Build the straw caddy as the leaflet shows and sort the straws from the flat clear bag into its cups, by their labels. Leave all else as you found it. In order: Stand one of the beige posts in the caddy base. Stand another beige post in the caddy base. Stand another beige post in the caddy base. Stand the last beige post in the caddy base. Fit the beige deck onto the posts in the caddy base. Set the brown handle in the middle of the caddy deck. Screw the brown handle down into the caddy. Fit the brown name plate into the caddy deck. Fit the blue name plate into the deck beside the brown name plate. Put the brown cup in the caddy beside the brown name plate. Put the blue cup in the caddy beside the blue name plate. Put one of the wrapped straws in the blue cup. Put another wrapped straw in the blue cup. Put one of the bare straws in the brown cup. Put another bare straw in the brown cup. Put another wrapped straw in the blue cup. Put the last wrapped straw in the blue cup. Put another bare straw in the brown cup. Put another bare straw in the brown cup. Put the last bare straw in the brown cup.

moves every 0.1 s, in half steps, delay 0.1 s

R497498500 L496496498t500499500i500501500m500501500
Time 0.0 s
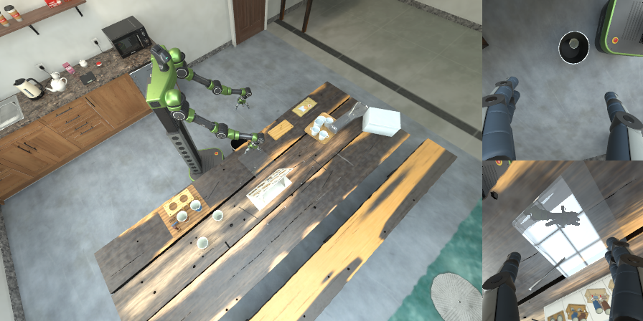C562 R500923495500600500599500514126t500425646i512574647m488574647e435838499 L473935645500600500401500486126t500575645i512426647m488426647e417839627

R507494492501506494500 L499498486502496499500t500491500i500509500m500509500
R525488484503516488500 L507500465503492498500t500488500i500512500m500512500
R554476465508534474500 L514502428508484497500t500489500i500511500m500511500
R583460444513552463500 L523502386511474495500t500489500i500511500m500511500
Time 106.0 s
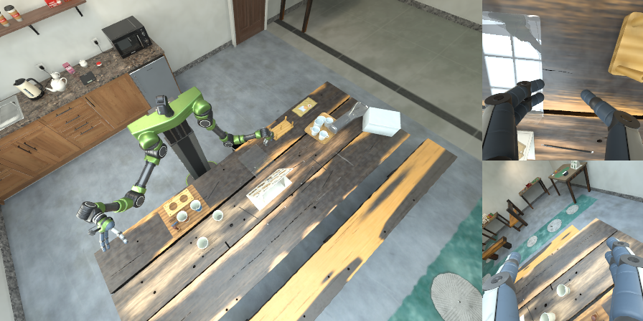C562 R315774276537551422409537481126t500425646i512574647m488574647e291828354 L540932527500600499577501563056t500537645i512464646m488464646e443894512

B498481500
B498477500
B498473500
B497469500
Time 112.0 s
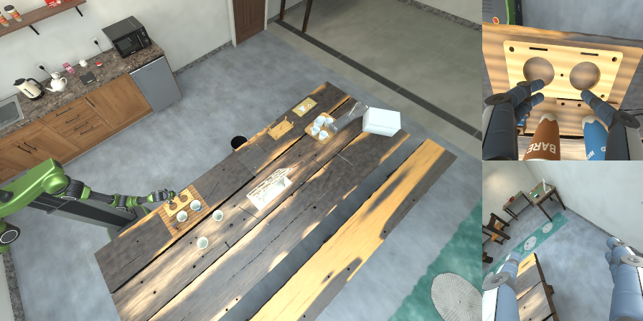C562 R097774132537551422409537481126t500425646i512574647m488574647e073828210 L322931383500600499577501563056t500537645i512464646m488464646e225894368

L496534501
L498530501
L500522503
L500512503
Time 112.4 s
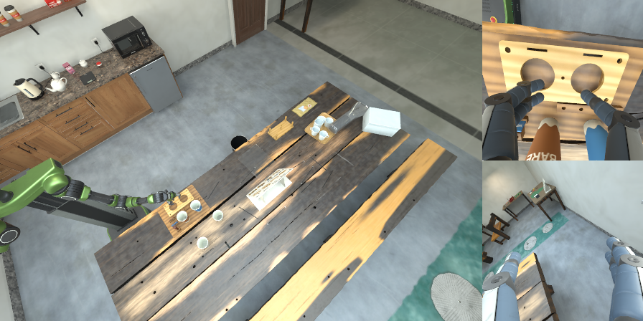C562 R097774132537551422409537481126t500425646i512574647m488574647e073828210 L322936382500600500577500563056t500537645i512464646m488464646e223895368

hold
hold
hold
L498524501
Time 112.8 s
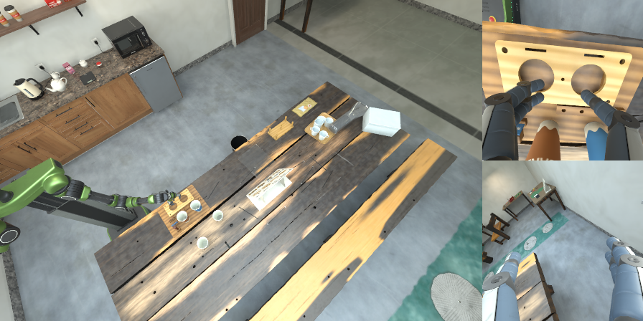C562 R097774132537551422409537481126t500425646i512574647m488574647e073828210 L322938382500600500577500563056t500537645i512464646m488464646e223895368

L498548501
L496576501
L496584501
L496572501
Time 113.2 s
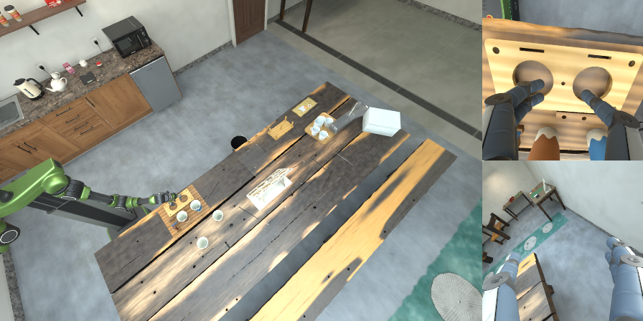C562 R097774132537551422409537481126t500425646i512574647m488574647e073828210 L321945382500600500577500563056t500537645i512464646m488464646e222895368

L498550501
hold
L501512502
hold
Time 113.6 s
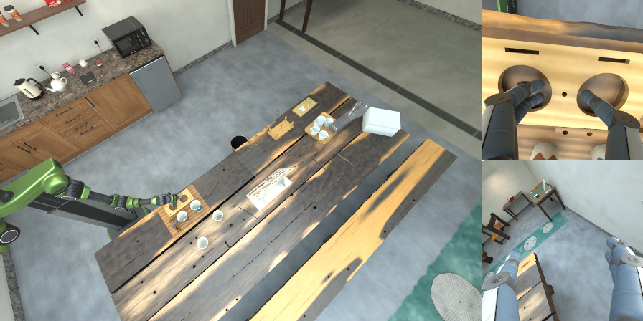C562 R097774132537551422409537481126t500425646i512574647m488574647e073828210 L321954382500600500577500563056t500537645i512464646m488464646e221896368

Lt500496500i500504500m500504500
Lt500495500i500505500m500505500
Lt500495500
Lt500495500i500505500m500505500
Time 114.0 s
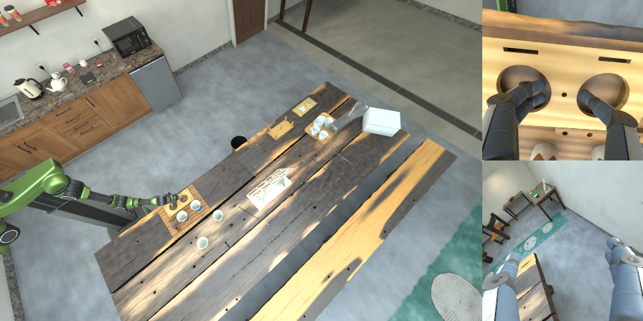C562 R097774132537551422409537481126t500425646i512574647m488574647e073828210 L321954382500600500577500563049t500533645i512468646m488467646e221896368

Lt500495500i500505500m500505500
Lt500495500m500505500
Lt500495500i500504500m500505500
Lt500501500i500504500m500505500
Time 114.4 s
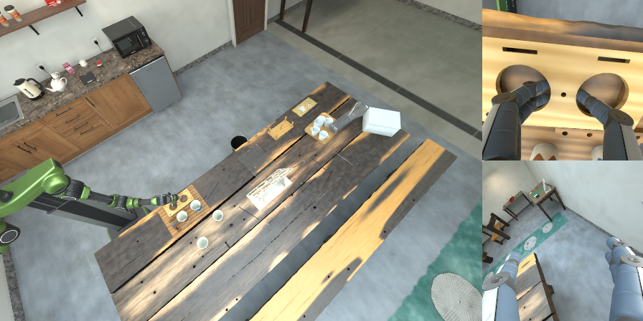C562 R097774132537551422409537481126t500425646i512574647m488574647e073828210 L321954382500600500577500563039t500528645i512473646m488473646e221896368

Li500504500m500499500
Lt500490498i500505499m500506499
Lt500479494i500511497m500512497
Lt500477491i500514495m500516495
Lt500479492i500515495m500516495
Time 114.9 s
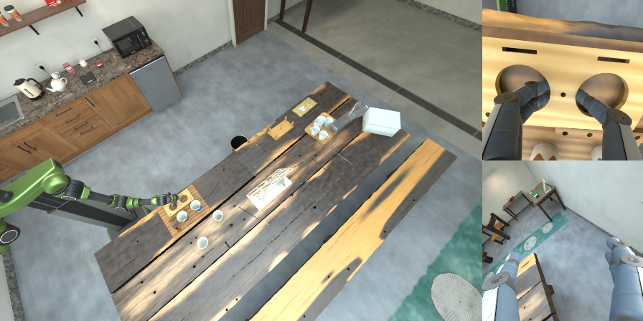C562 R097774132537551422409537481126t500425646i512574647m488574647e073828210 L321954382500600500577500563034t500526645i512474646m488474647e221896368

Lt500479492i500517494m500518494
Lm500519494
Lt500478492i500518495
Lm500519494
Lt500477492i500519495m500520494
Lt500477491i500519494
Li500520494
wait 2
L500484503
L497468502
L489438498501502494500
L480420493500504490500
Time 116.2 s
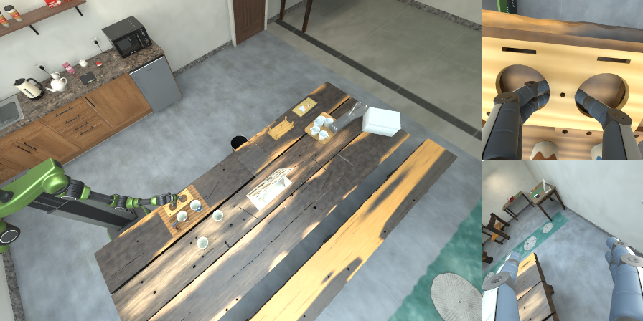C562 R097774132537551422409537481126t500425646i512574647m488574647e073828210 L321952382500600500577500563034t500525645i512474646m488474646e221896368

L476420491499504488500
L474438492499502491500
L481464494
L490484497
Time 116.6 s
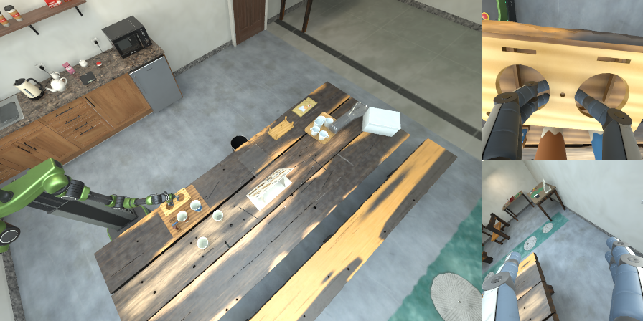C562 R097774132537551422409537481126t500425646i512574647m488574647e073828210 L318940381506600500578496562034t500525645i512474646m488474646e216898367

hold
hold
hold
hold
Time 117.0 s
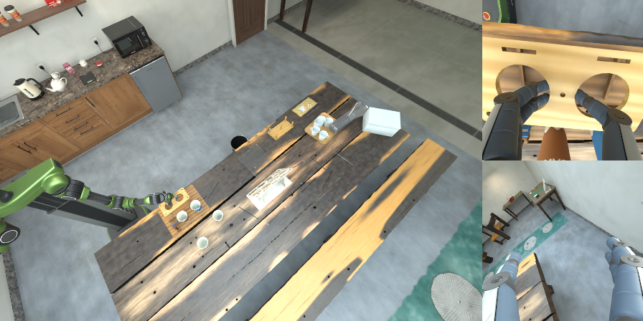C562 R097774132537551422409537481126t500425646i512574647m488574647e073828210 L317939380506600500578495562034t500525645i512474646m488474646e215898367

R498494504 L500494503
R498482504e502484499 L500482503e500484500
R500462503e502464499 L500464503e500466500
R500444503e502446499 L500444503e500450500
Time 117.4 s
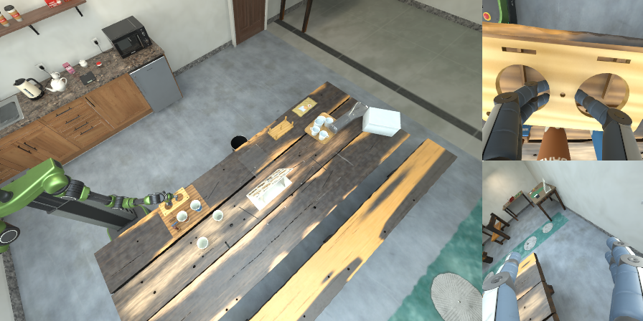C562 R097773132537551422409537481126t500425646i512574647m488574647e073827210 L317937380506600500578495562034t500525645i512474646m488474646e215898367

R499434506e502436499 L500434503e502444499
R499432506e500436497 L500434503e502444499
R498438504e502440499 L500440503e502444499
R500442503e502444499 L498444501e500444500
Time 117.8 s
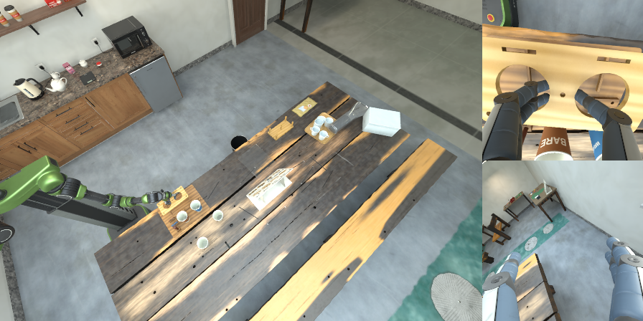C562 R097763132537551422409537481126t500425646i512574647m488574647e073818210 L317927380506600500578495562034t500525645i512474646m488474646e215889367

R500450503e503450500 L498450501e499444498
R500464503e504464502 L498464501e497452500
Lt500477492i500520493m500521493
L500494503
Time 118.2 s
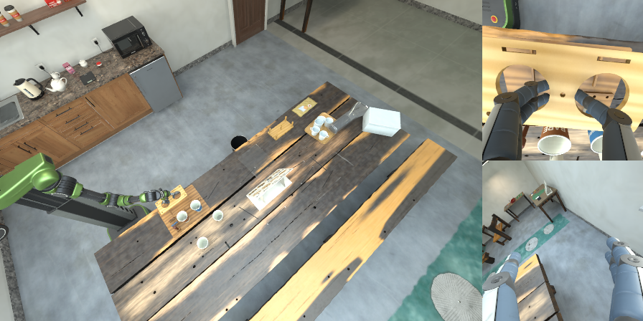C562 R097756132537551422409537481126t500425646i512574647m488574647e073810210 L317920380506600500578495562034t500525645i512474646m488474646e215881367

hold
hold
hold
B500501500
B500504500
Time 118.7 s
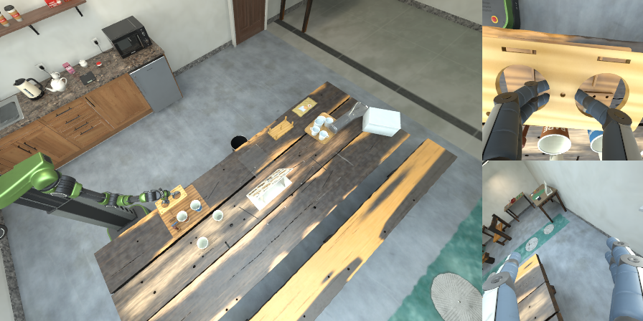C562 R097755131537551422409537481126t500425646i512574647m488574647e073809210 L317920380506600500578495562034t500525645i512474646m488474646e215879367

B500508500
B500512500
L504502505500500500500 B500516500
B500520500
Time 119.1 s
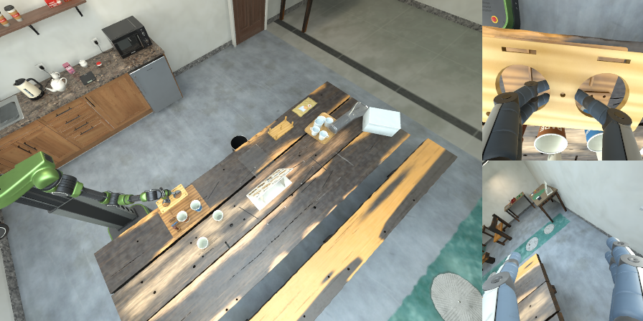C562 R098755133537551423409537481126t500425646i512574647m488574647e075809212 L319919382506600500578495562034t500525645i512474646m488474646e217879369

L502500503 B500525500
B500529500
B500532500
B500535500
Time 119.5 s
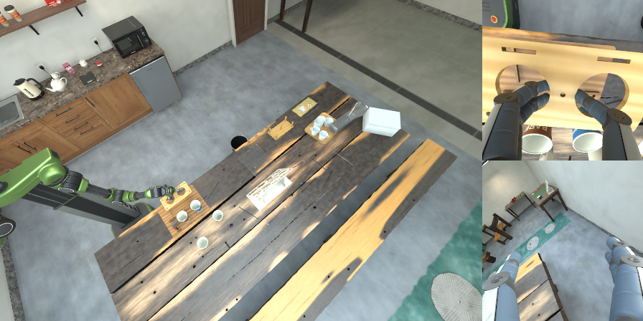C562 R106755139537551423409537481126t500425646i512574647m488574647e083809218 L327920388506600500578495562034t500525645i512474646m488474646e225879375

B500539500
B500543499
B500547499
B500550500
